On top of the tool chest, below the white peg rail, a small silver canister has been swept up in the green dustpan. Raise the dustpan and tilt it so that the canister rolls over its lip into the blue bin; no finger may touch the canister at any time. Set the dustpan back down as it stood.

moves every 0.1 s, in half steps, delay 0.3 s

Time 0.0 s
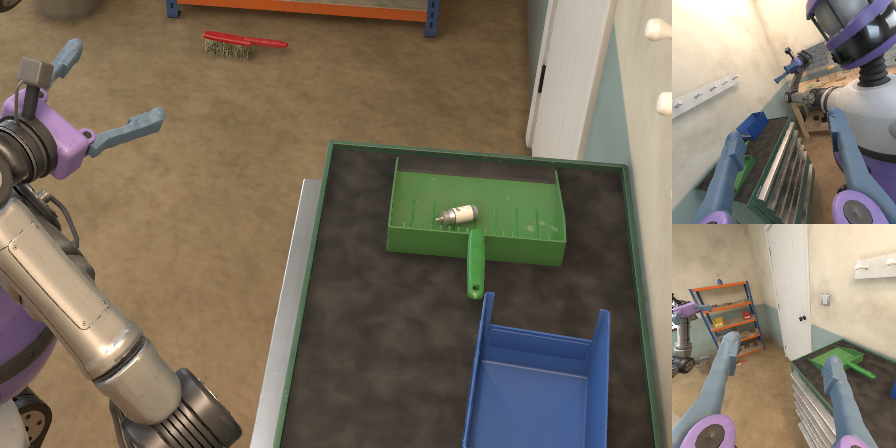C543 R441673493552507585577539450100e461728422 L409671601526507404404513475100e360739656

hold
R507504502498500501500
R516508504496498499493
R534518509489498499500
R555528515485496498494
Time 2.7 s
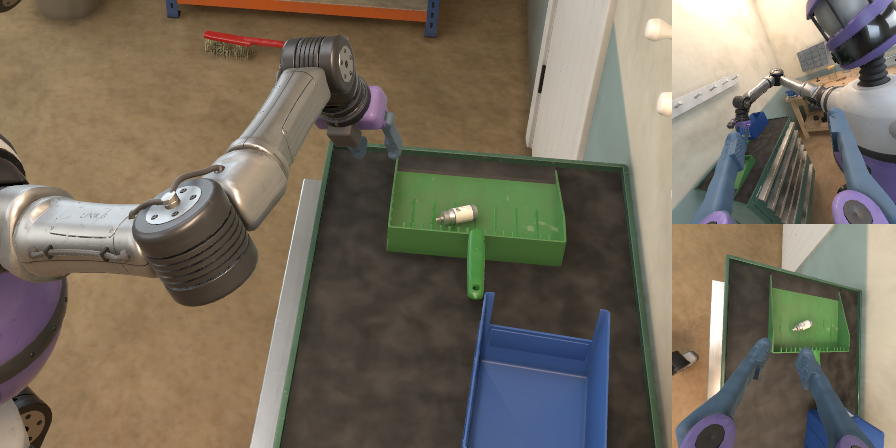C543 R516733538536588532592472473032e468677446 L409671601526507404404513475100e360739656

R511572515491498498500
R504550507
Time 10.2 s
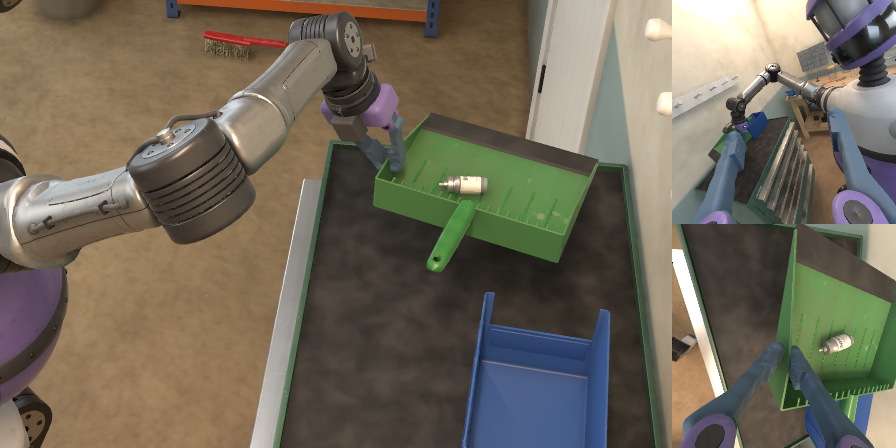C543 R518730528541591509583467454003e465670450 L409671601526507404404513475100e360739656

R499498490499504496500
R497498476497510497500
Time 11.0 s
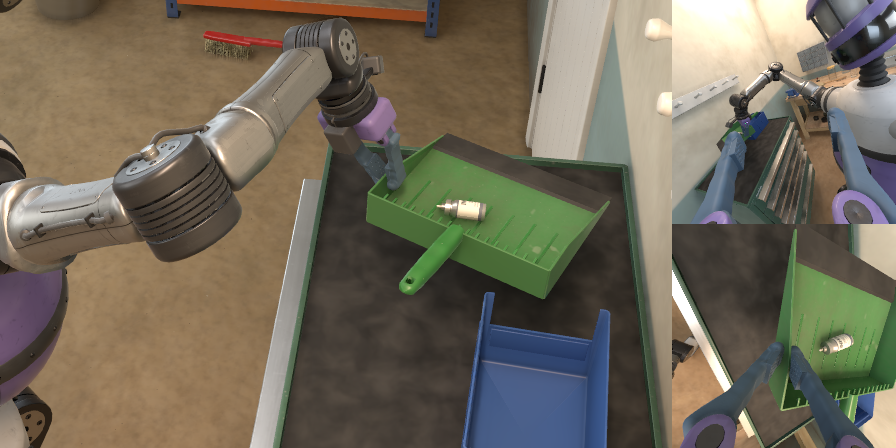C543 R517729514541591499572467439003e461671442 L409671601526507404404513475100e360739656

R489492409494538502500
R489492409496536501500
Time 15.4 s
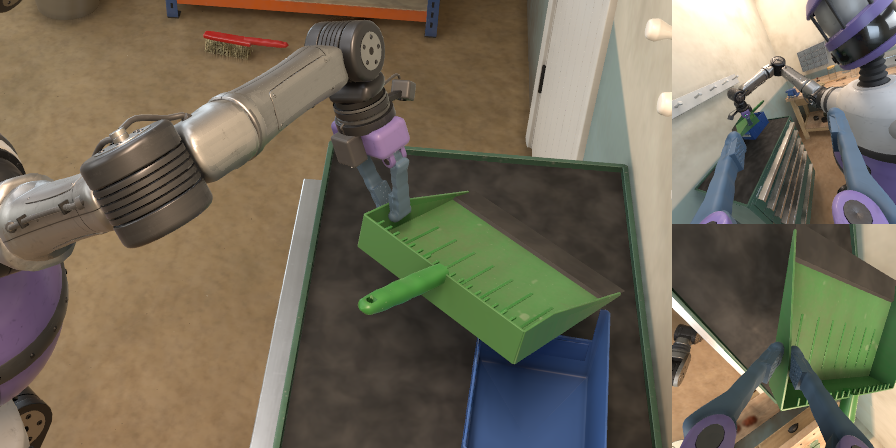C543 R518726502533593485566466433003e456665444 L409671601526507404404513475100e360739656

R503522580510466491500
R506526582506466494500
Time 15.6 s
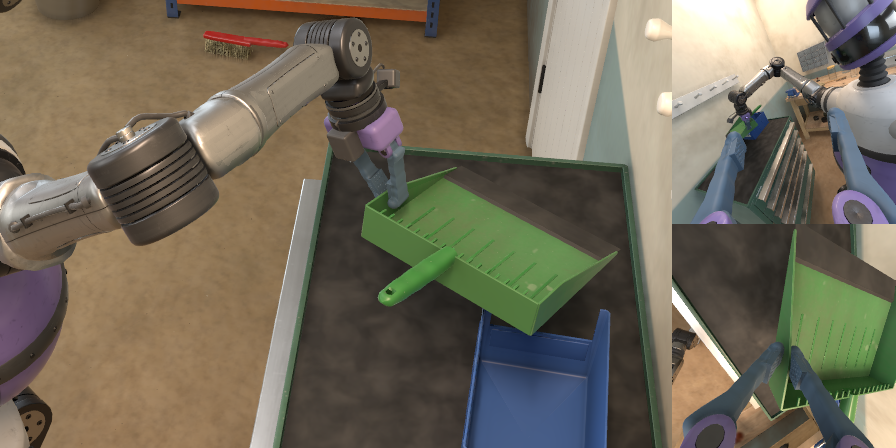C543 R518728511537593494573467440003e458666445 L409671601526507404404513475100e360739656

R509530585503466497500
R512536586501464498500
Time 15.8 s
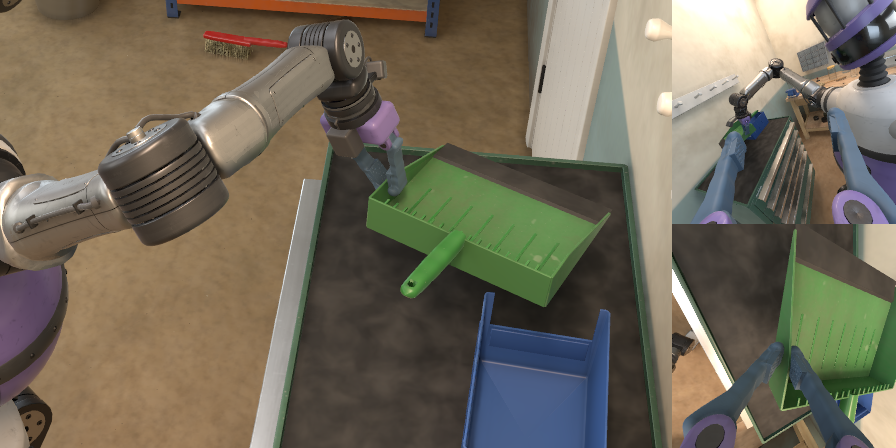C543 R518731520540592503579467449003e460667448 L409671601526507404404513475100e360739656

R510542583501466498500
R509548570501470498500
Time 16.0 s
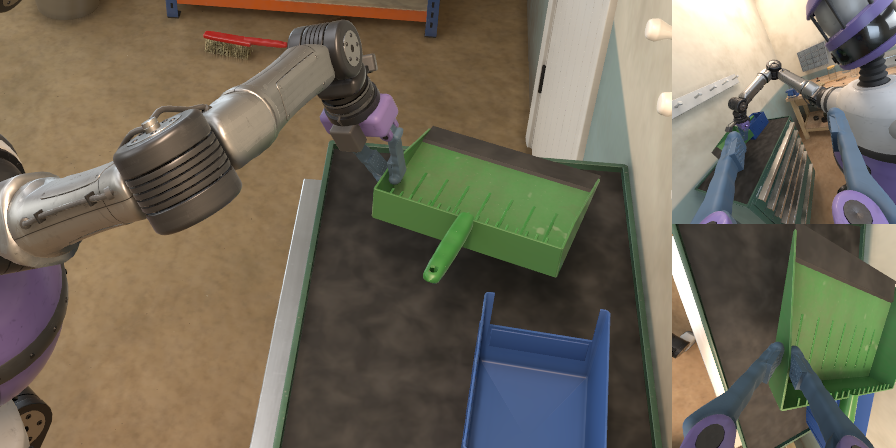C543 R519734529540591510585467459003e464667453 L409671601526507404404513475100e360739656

R506566548501480498500e533528532
R506586525501488498500e536544514
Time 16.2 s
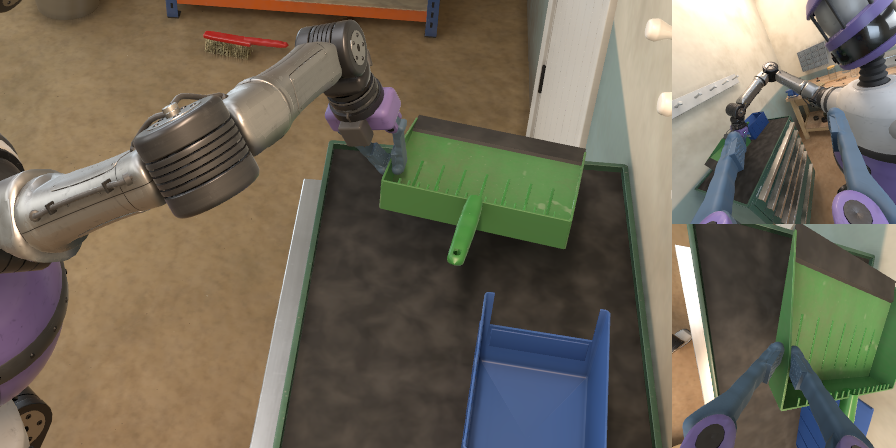C543 R519739539538591515590467471003e467668459 L409671601526507404404513475100e360739656

R504586507e529542506
R503572497
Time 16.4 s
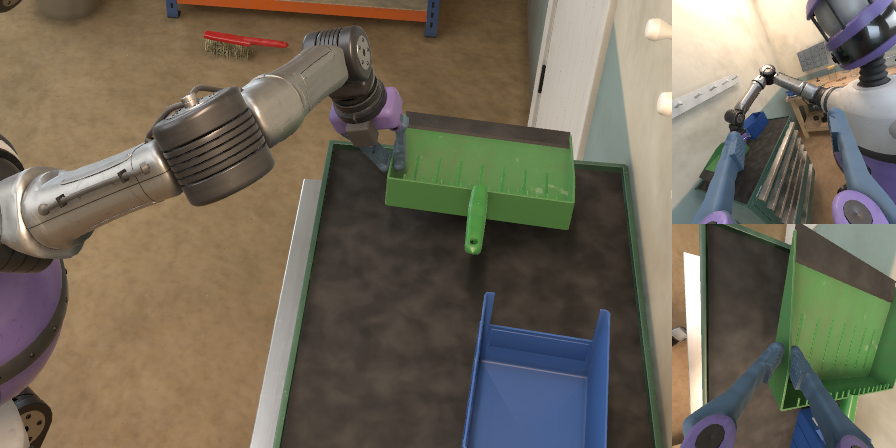C543 R520746545537591518592467479003e471671464 L409671601526507404404513475100e360739656

R501550496
R499532498
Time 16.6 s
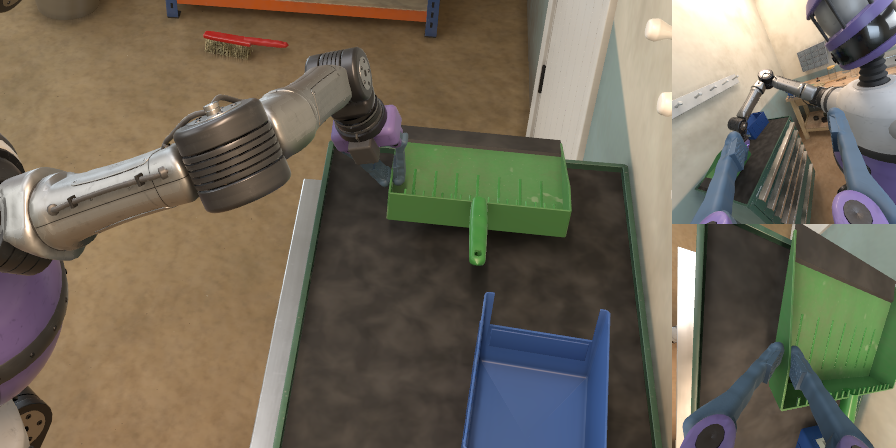C543 R520756546536591520593467481003e475676465 L409671601526507404404513475100e360739656

R499522498
R499520498
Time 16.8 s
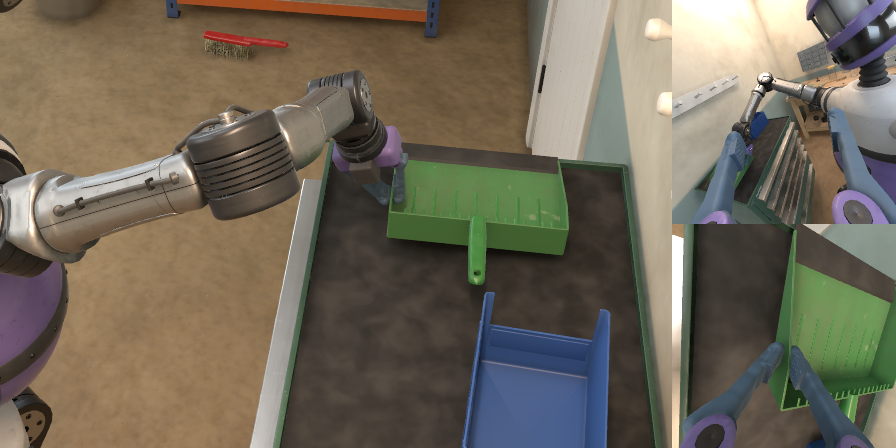C543 R520762545536591520593468481003e476678466 L409671601526507404404513475100e360739656

R502510499
hold
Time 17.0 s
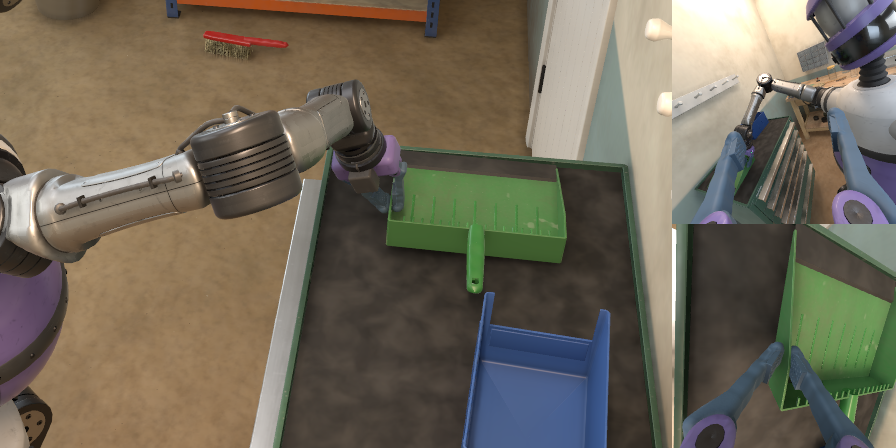C543 R520765545536591520593467481003e477679467 L409671601526507404404513475100e360739656

R500502500499500498500
hold
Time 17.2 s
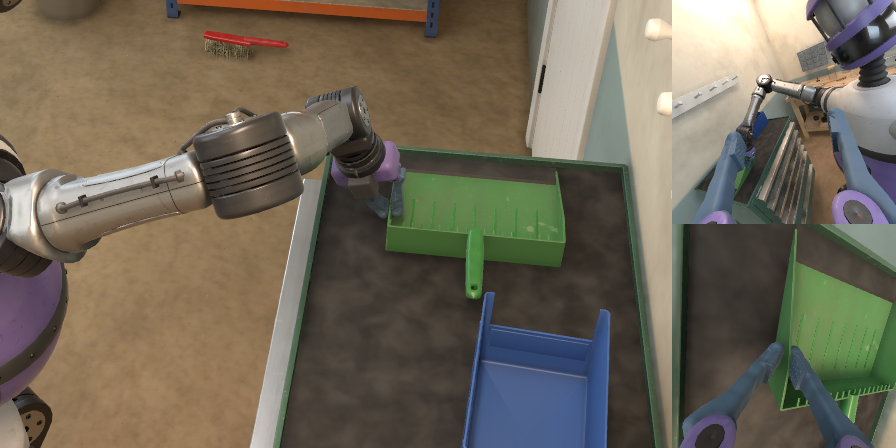C543 R520766545537591520592467481003e477679467 L409671601526507404404513475100e360739656

hold
R500498500
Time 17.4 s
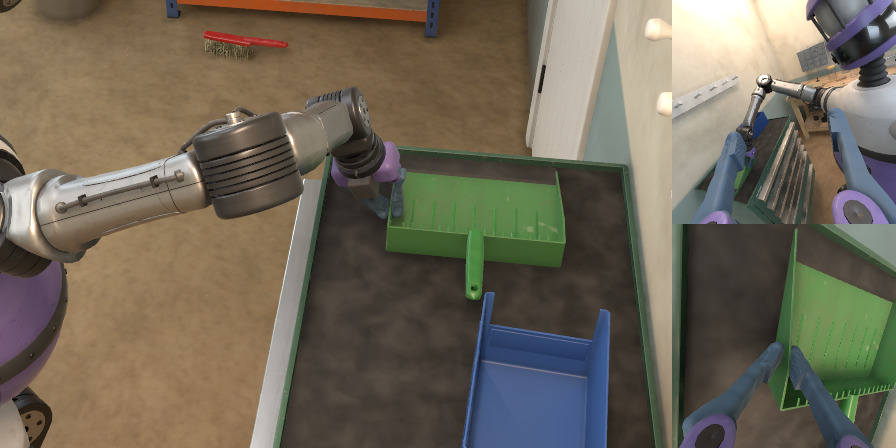C543 R520766545537591520592467481003e477679467 L409671601526507404404513475100e360739656

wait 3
R500500500500500500526
hold
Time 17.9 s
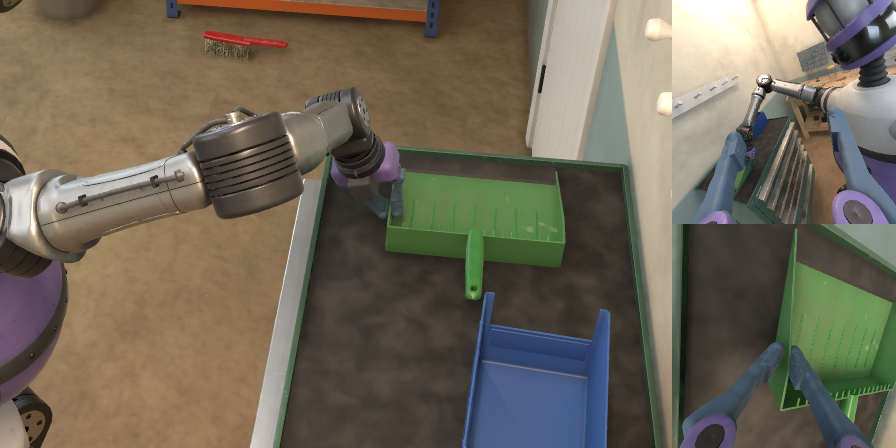C543 R520766545537591520592467481003e477679467 L409671601526507404404513475100e360739656

hold
hold
hold
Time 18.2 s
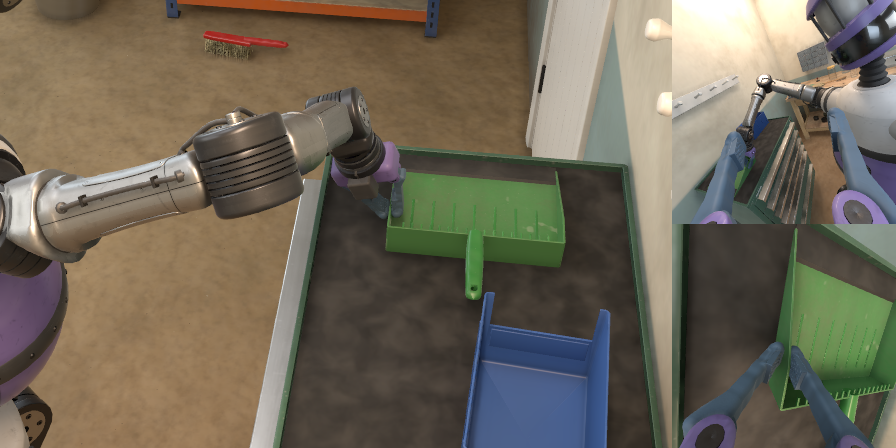C543 R520766545536591520593467481005e477679467 L409671601526507404404513475100e360739656

R500490500
R500474500
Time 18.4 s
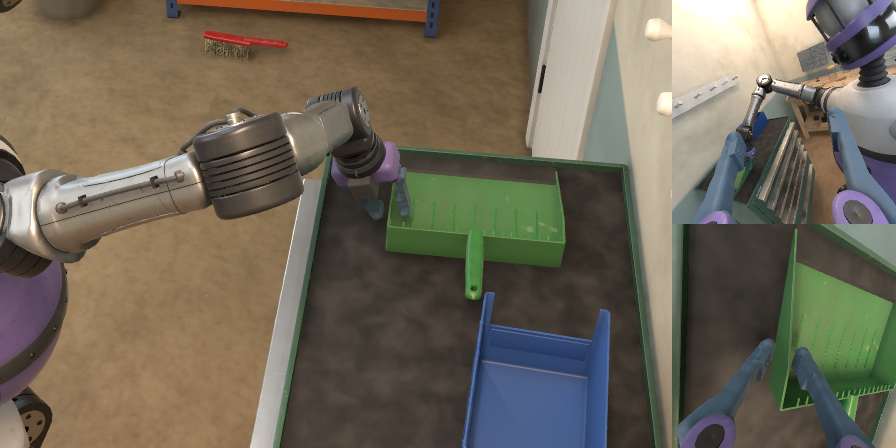C543 R520766545536591520592467481032e477679467 L409671601526507404404513475100e360739656

R497446497
R491422492500500500517
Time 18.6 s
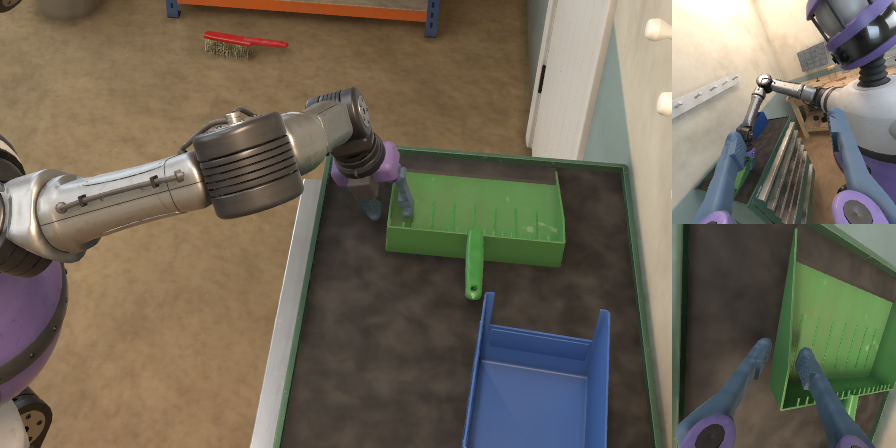C543 R520766545537591520592467481032e477679467 L409671601526507404404513475100e360739656

R473412485
R453414477500500500533
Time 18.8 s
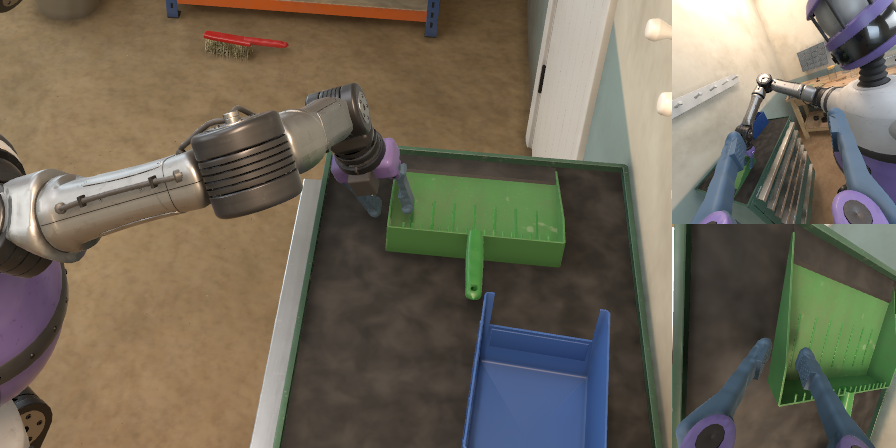C543 R520762545537591520592467481032e475677465 L409671601526507404404513475100e360739656

R445422471
R443430469500500500505e467488447
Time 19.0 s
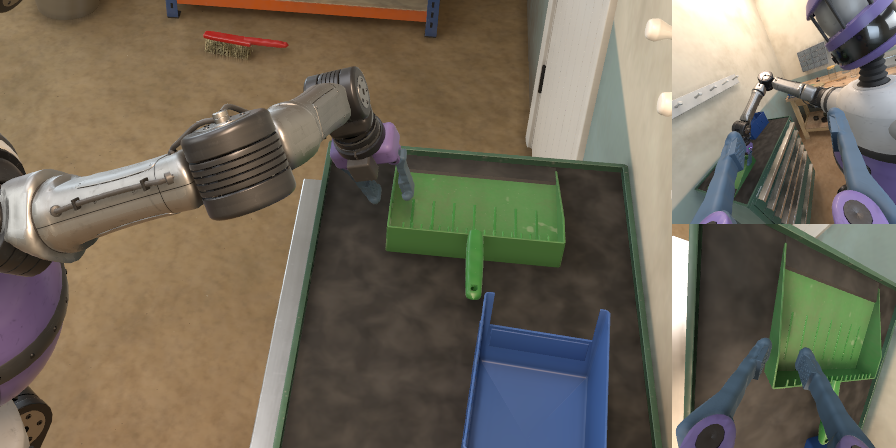C543 R519753544537591520592467481035e472674461 L409671601526507404404513475100e360739656

R453448475e475496459
R468466485
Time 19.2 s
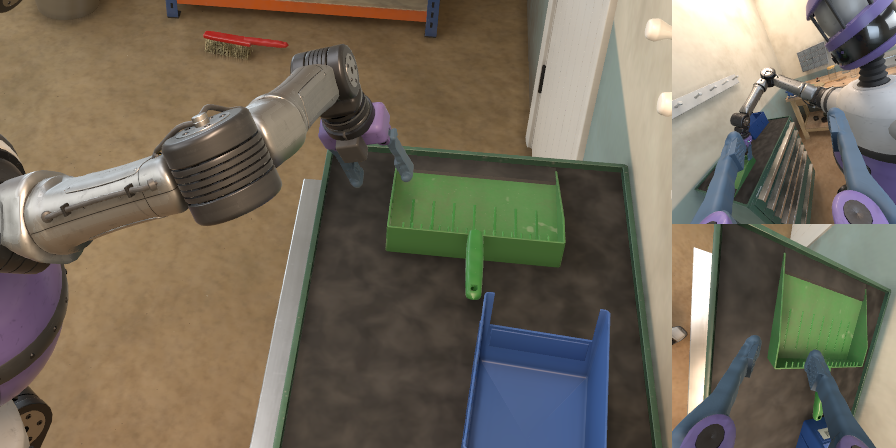C543 R513743541537591521592467481065e468671455 L409671601526507404404513475100e360739656

R485484492
hold
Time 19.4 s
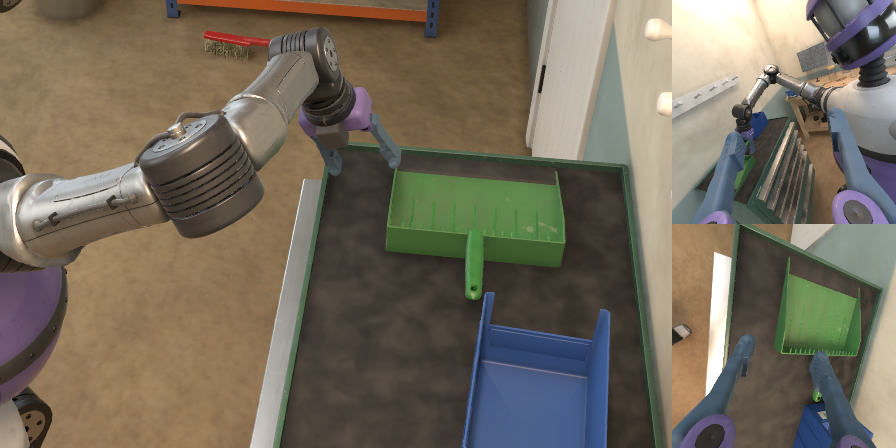C543 R507736538537590521592466481069e465671450 L409671601526507404404513475100e360739656

hold
hold
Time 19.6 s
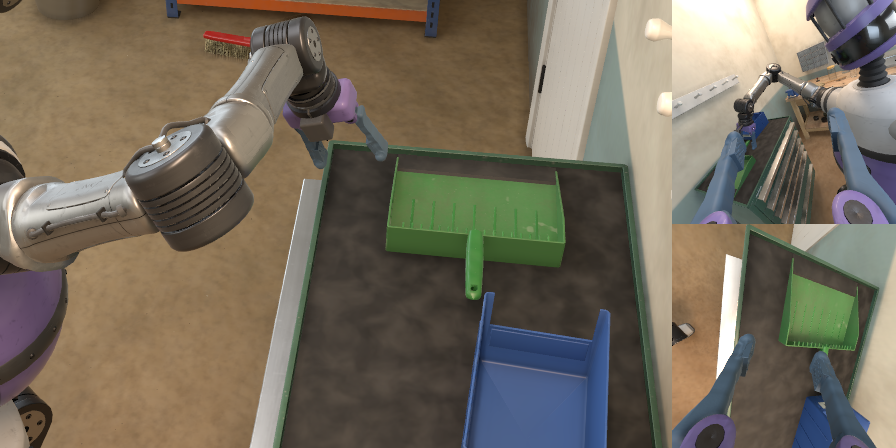C543 R504733536537590521592466481069e464671448 L409671601526507404404513475100e360739656

hold
hold
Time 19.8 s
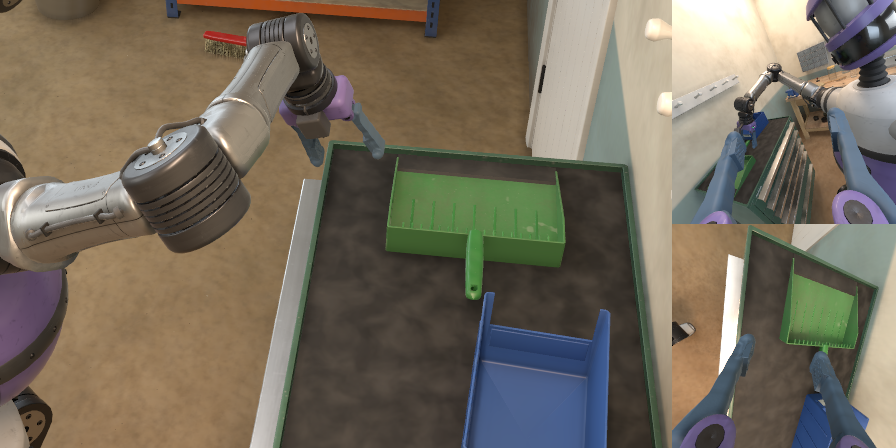C543 R504733536537591521592467481069e464671448 L409671601526507404404513475100e360739656

hold
R500500500
